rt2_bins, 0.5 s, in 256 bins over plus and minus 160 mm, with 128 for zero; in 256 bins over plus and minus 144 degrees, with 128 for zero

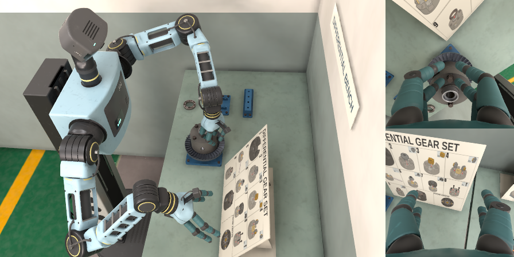R 469 -340 260, 69 19 -70, 27 -96 0, 112, tips 18 -66 131, 19 65 131, -19 65 132, -19 -66 131. L 440 48 145, 0 0 -100, -70 -72 0, 18, tips 19 17 131, 19 -17 131, -19 -18 131, -19 17 131. Base. Camera 576 -836 1223, -16 64 -75, 99 14 -8

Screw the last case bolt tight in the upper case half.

0 128 128 128 128 128 128 1 128 128 128 128 128 128 128 128 128 128 128 128 128 143 129 128 128 183 213 128 128 128 128 128 128 128 128 128 128 128 128 128 128 128
